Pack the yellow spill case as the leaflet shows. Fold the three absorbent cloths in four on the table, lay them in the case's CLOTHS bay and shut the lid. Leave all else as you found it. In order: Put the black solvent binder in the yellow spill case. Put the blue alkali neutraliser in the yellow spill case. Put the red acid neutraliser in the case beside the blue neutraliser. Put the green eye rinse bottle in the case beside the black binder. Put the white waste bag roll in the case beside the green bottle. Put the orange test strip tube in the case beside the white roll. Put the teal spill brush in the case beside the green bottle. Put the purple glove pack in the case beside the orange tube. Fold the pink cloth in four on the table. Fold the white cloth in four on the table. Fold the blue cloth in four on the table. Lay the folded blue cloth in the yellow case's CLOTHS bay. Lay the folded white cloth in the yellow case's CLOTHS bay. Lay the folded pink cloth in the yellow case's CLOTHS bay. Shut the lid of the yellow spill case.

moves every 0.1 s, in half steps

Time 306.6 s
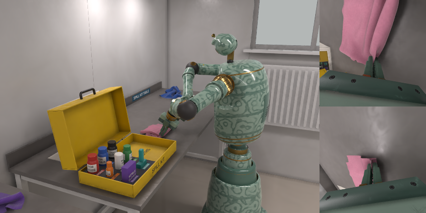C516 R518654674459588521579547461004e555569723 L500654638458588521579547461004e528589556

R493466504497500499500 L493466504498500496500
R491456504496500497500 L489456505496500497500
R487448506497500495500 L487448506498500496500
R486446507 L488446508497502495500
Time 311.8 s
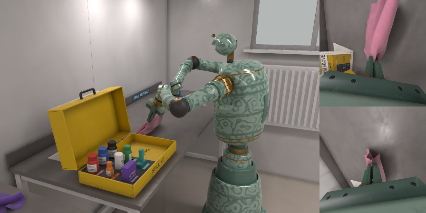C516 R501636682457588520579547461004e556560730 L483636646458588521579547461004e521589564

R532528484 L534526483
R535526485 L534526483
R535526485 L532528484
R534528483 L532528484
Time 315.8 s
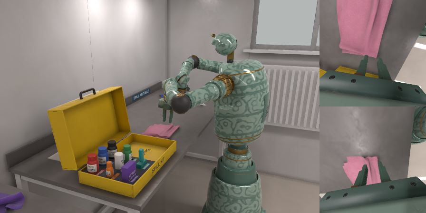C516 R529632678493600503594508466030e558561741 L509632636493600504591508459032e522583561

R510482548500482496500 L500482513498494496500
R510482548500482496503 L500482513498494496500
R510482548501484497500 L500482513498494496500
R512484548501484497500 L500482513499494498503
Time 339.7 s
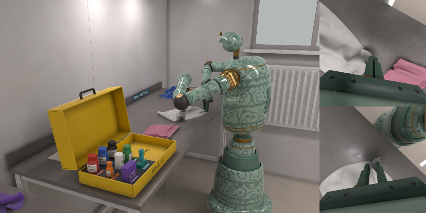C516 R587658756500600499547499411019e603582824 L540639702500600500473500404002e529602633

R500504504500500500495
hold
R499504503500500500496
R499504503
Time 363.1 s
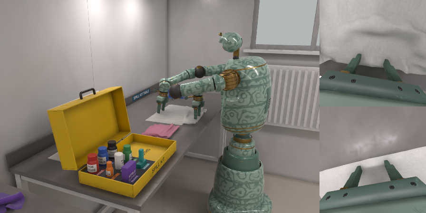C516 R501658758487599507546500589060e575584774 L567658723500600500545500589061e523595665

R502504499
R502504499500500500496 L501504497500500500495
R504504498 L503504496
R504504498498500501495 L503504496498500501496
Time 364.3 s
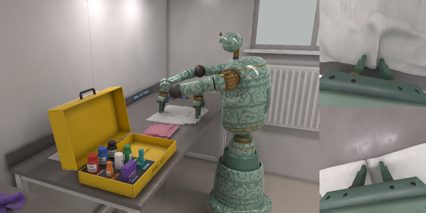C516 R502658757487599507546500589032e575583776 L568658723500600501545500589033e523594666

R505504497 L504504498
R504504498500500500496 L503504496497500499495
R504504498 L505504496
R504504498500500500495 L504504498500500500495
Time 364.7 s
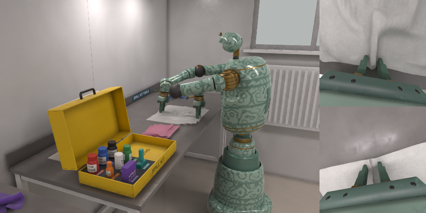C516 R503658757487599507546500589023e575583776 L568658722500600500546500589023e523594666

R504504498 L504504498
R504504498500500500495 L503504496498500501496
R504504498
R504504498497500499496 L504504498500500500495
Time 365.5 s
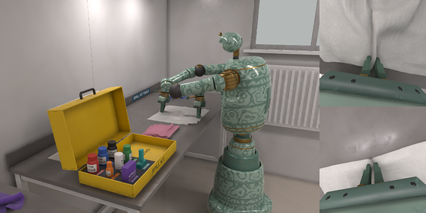C516 R503658756487599507546500589004e575582778 L569658722500600501546499589011e523595666

L504504498
R504504498 L504504498499500498494
L503504496499500498494
R504504498 L503504496498500501495
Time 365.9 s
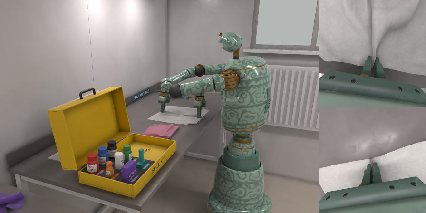C516 R504658756487599507546500589004e575582778 L570658722500600500546499589009e523594666

L503504496498500501495
hold
hold
R502504499 L501504497500500500500
hold
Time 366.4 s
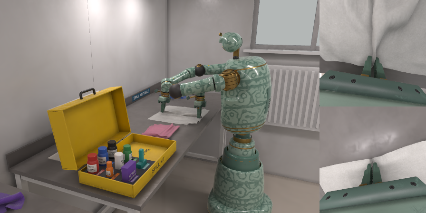C516 R504658756487599507546500589004e575582779 L570658722500600500546500589009e523594666

hold
R501490502499500498500 L500490500
R501474502498502496500 L498474501499502503500
R498454505497502495500 L496456502502504504500
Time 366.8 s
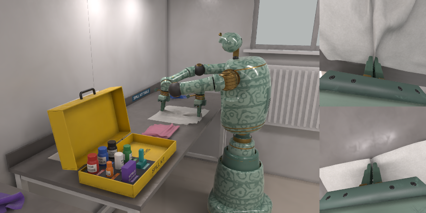C516 R504654757489599506547500588004e575580779 L569654722499600500546500589003e523592667

R499440507496502493500 L495442503502504504500
R501436506496502493500 L492436502502502504500e495450503
R500434509496504493500 L489434501500504504500e496448500
R503436514496508493500 L486436498500508504500e496450493
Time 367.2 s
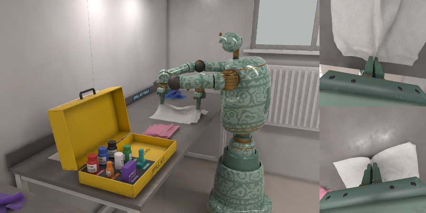C516 R503641759494600503549500587004e575574778 L567640722496600502549501587003e522581667

R505436520496512495500 L482436495501512502500
R508440525497518499500 L480440492499518503500
R510440531498524501500 L475442490499524503500
R514440533498526501500 L472442487499526503500
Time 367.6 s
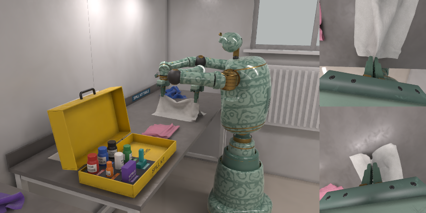C516 R505627765494600502561502579004e577565783 L562627720494600503561501579003e521571662

R513442536499528503500 L470444484499528503500
R514444538499528503500 L469444482497528504500
R516446537499528503500 L468444484497528504500e501482466
R515450535498528501500 L467448487499526503500e502488468
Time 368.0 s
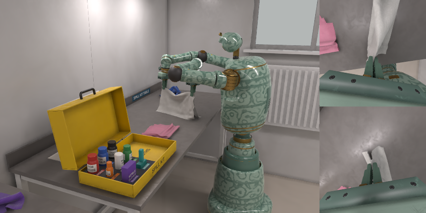C516 R508615773493600503576504564004e581557791 L555615717493600503577503564003e521565654

R514454533500526500500 L463456489499526503500
R515462531499526503500 L461464492497526504500
R515470531498526505500 L459472498498526505500
R514480529499526507500 L454480502497526508500
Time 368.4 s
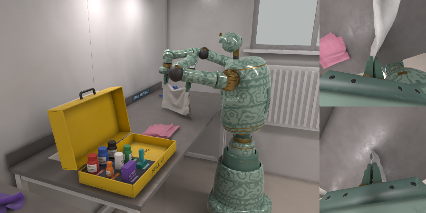C516 R511608779490599503588507548004e585552797 L546608716490599504588506548003e522563648

R513486527499528507500 L449488505497528508500
R514488524499528507500 L446490508499528507500
R516490523498526505500 L448490508500526509500
R515490526498526505500 L450490507498524510500
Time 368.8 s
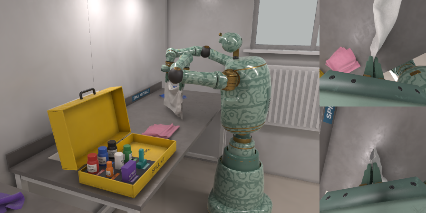C516 R514606785486599505595512529004e590549803 L534606717486599506595512529003e522566646

R515490526499526507500 L448490508497526508500e497520499
R515490526499526507500 L449492509499526507500e497526504
R514490524499526507500 L449492509500526509500e498524505
R514490524499526507500 L448490508498528510500e498522505
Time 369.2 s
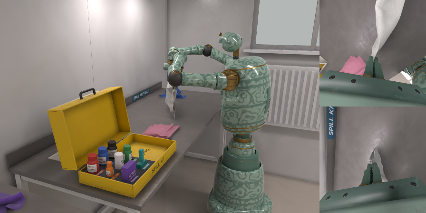C516 R517604790482598508598518510004e595548809 L523604720482598508598517509003e521571647

R514490524499526507500 L449490509498528510500
R512492525498526505500 L449494514499526507500
R505494524497526508500 L445494516499524507500
R500498522498524510500 L444496518499522512500
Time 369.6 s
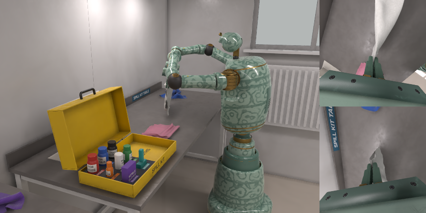C516 R518603796478597510597523490004e599547813 L511602723478597510597523490003e521575649

R495498522499520512500 L443498524500520513500
R490500520499516512500 L441500529500518513500e500536536
R485502520499516512500 L438504532500516513500
R484502521500518513500 L441504533500516513500
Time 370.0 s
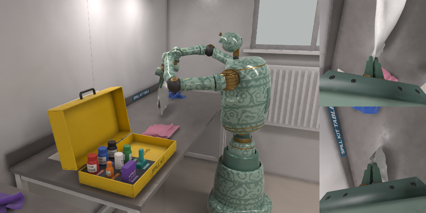C516 R516603800471595513592531477004e600548816 L497603729471595513592531477003e521582656

R484500521500518513500 L439502534501516515500
R485502519500516513500 L439502534501516515500
R485502519500516513500 L441502533501516515500
R485502519499514512500 L448502530500516513500e512528543
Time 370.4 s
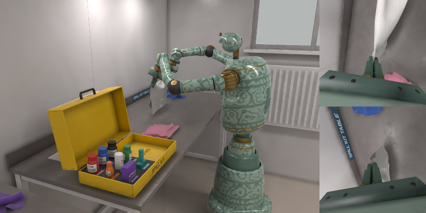C516 R512604805464592517585540466004e601550817 L484604736465592517585539466003e522589666

R487502515500512509500 L457502526499514512500
R492500511499510507500 L468500520500508509500
R495500507500508504500 L478500513502506508500
L488498508
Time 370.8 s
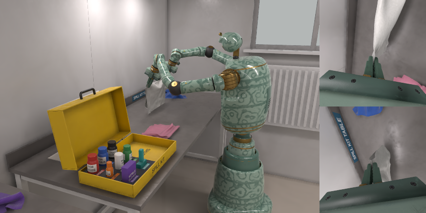C516 R510604807461590519581543460004e601551818 L477604740461590519581543460003e524591672

hold
R503498501501500502500 L500496500
hold
hold
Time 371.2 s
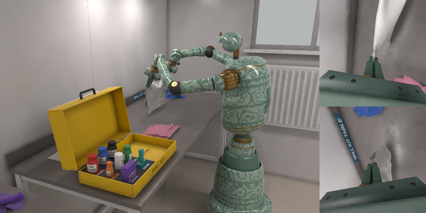C516 R510604807460590519581544460004e601551818 L477604740461590519580544460003e524591672

hold
hold
hold
hold
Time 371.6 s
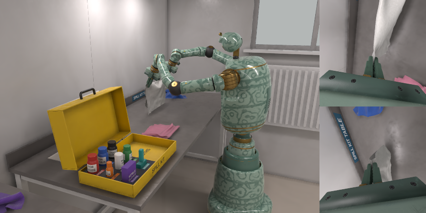C516 R510604807460590519581544460004e601551818 L477604740460590519580544460003e524591672

hold
hold
hold
hold
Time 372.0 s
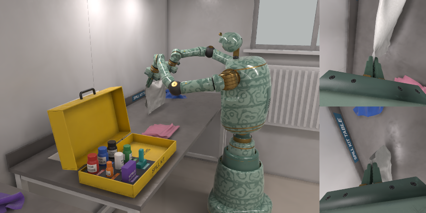C516 R510604807460590519581544460004e601551818 L477604740460590519580544460003e524591672

hold
hold
hold
R540484481 L540484481
R567472468 L567470468
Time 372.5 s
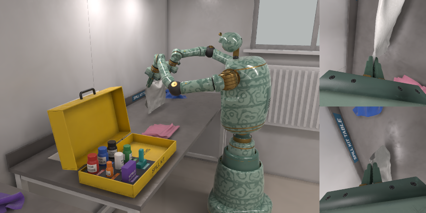C516 R513604806461590519581544460004e603550819 L480603739461590519581544460003e524591670

R520470490 L520470490
R462480518 L463482520
R485498505 L486498509
R540500481 L540500481e495508471
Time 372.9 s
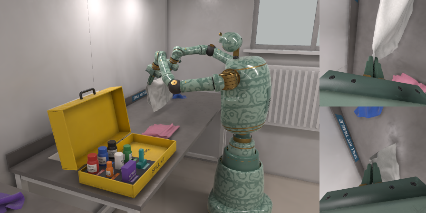C516 R513600806461590519581543460004e604548819 L480600739461590519581543460003e523589670

R518490491 L517492489e501510497
R460494519 L460494519
R446506526 L447506528
hold
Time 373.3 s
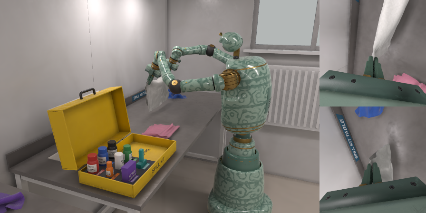C516 R510600807461590519581543460004e602549817 L477600740461590519581543460003e524589674

R502494499
hold
hold
hold
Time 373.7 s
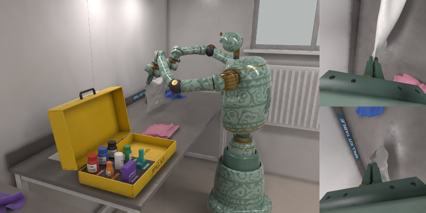C516 R510599807460590519581544460004e601549817 L477599740460590519580544460003e524589674

hold
hold
hold
hold
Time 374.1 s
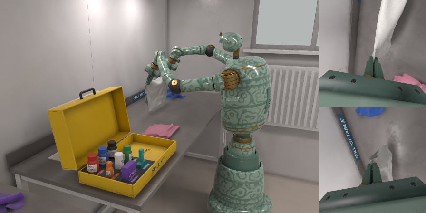C516 R510599807460590519581544460004e601549817 L477599740460590519580544460003e524589674

hold
R502498499
hold
hold
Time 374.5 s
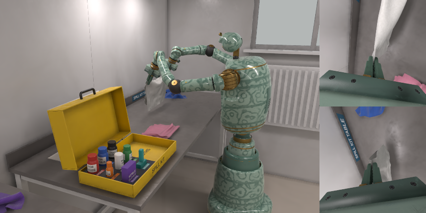C516 R510599807460590519581544460004e601549817 L477599740460590519580544460003e524589674

hold
hold
hold
hold
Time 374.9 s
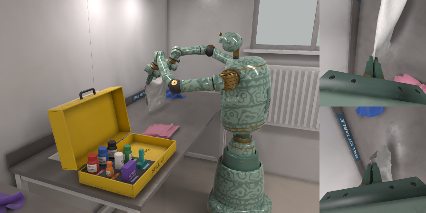C516 R510599807460590519581544460004e601549817 L477599740460590519580544460003e524589674

hold
hold
hold
hold
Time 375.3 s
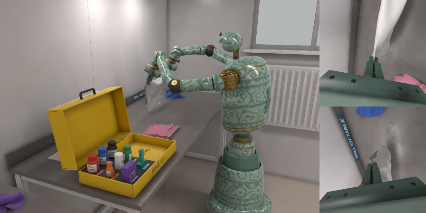C516 R510599807460590519581544460004e601549817 L477599740460590519580544460003e524589674

hold
hold
hold
R502508499 L500508500
R500520500 L500520500501500502500
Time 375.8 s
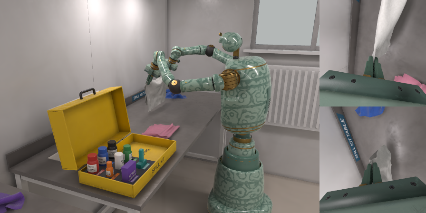C516 R510600807460590519581544460004e601549817 L477600740460590519580544460003e524589674

R501532502501500502500 L499532498
R501536502502500504500 L501540497502500504500
R504538500503500505500 L505540496
R512536497 L509536496502500504500
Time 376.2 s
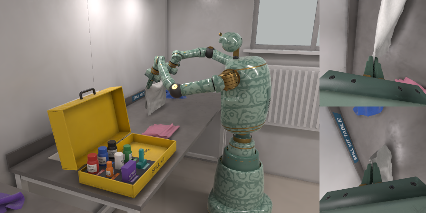C516 R510608807459589520580546461004e602553819 L477608740459589520580546461003e525596671

R522528491 L520528490
R531522487 L530524483
R538516482 L537516480
R541512480 L541512480
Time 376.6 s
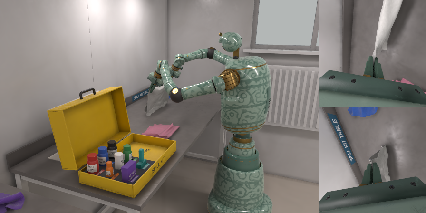C516 R516613805458588520579547461004e605554823 L483613737458588521579547461003e525601666

R543510479 L541512480
R541512480 L541512480e503516474
R541514480 L541514480e505518473
R540518481500500500500 L540518481
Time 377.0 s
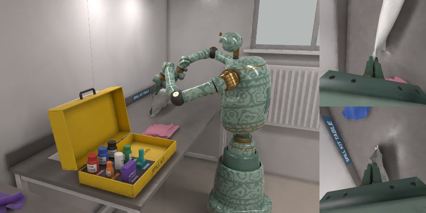C516 R525616800458588520579547461004e609554826 L492616733458588521579547461003e526605660

R536522482 L536522482500500500500
R536528482 L534526483
R534530483500500500500 L534530483
R534530483 L534530483500500500500
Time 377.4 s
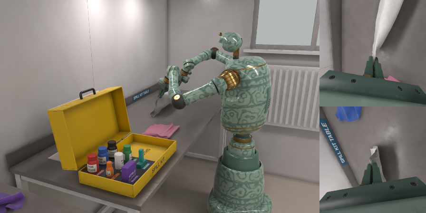C516 R533622797458588520579547461004e612555828 L499622729457588521579548461003e528609654

R534528483501502502500 L534530483
R534530483 L534530483500500500500
R534532483 L531530482e515526480
R534530483 L532530484501500502500
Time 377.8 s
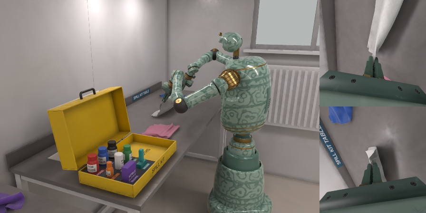C516 R540629793457588521578548461004e613558829 L507629725457588522579548461003e530613649

R532530484 L534530483
R534530483501498502500 L534530483
R534530483 L532530484
R532530484 L534532483
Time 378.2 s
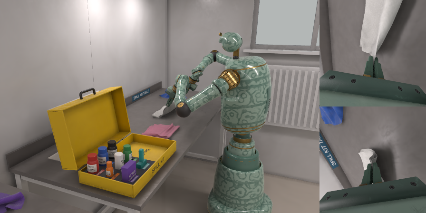C516 R547635790456587521578549462004e614561831 L514636722456587522578549462003e534618644

R532530484 L534530483498500501500
R533530482501500502500 L532530484
R534530483 L532530484501500502500
R534532483 L534530483
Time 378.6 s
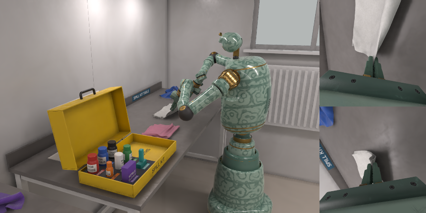C516 R555642786455587521578550462004e613565831 L521642718455587522578550462003e537622639

R534528483 L534530483
R536530482 L535530481e524524481
R534530483 L535530481498500501500e524522481
R533528482e480502487 L534528483
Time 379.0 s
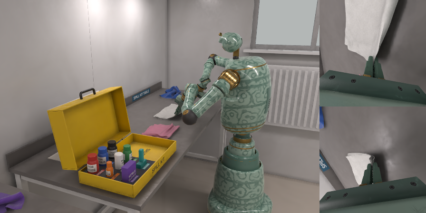C516 R562649783455587521578550462004e611569831 L528649714455587522578550462003e542626635

R531524482e466472472 L531524487
R526520485e451440455 L525522488
R521516488e449436445 L519518489
R514512493e457442448 L514512491
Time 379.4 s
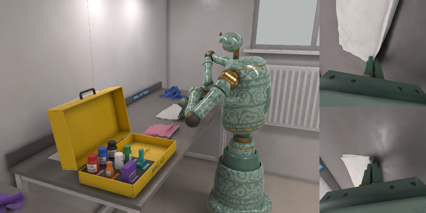C516 R567654779455587522578550462004e602560822 L534654712455587522578550462003e546629632

R508504498e477468467 L509504496
Re494490487
hold
hold
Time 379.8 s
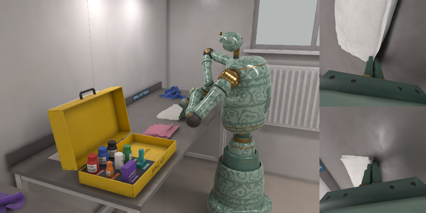C516 R568654779455587522578550462004e599555818 L535654711455587522578550462003e547628631

hold
hold
hold
R504498498500500500505 L502498499500500500506
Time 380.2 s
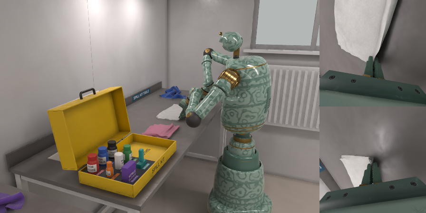C516 R568654779455587522578550462004e599555818 L535654711455587522578550462003e547628631

R505498497499500498511e506508508 L504498498499500498512
R505498497e506506508 L505498497e495506503
R506498499499500498507 L506496499499500498507e495506503
R505496497498500496500 L504496498498500496500
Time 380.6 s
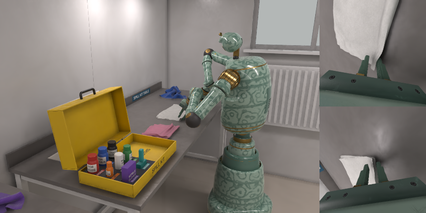C516 R569654779457588521579548461022e600556819 L536654711456587521579549462022e546629632

L504496498
R504498498 L504498498
R502500499
hold
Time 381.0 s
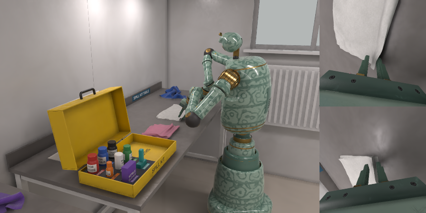C516 R570654778457588521579547461022e601555819 L536654711457588521579547461022e546629632

hold
R505492497497500495500 L507492496497500495500
R513482496495500489503 L513484494495500489503
R517474494495502485500 L518472491493502486500
